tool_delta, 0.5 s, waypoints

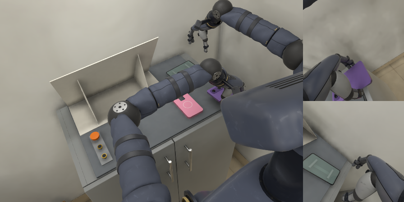R 143 608 907, 0 100 1, -56 -1 83, 81, tips 15 -1 125, 24 94 126, 6 95 125, -10 40 66, -21 39 60. L 230 676 612, 1 100 0, -87 0 -49, 65, tips 15 -7 125, 24 -87 126, 6 -87 125, -10 -42 56, -22 -42 51. Base. Camera 739, -9 72 69, 99 12 0

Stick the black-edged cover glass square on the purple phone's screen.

R500500500500500500499t500500499i500500500m500500500r500500500l500500500 L429520480519435500485t502466495i499517499m500517497r500500501l500500500 B500500500
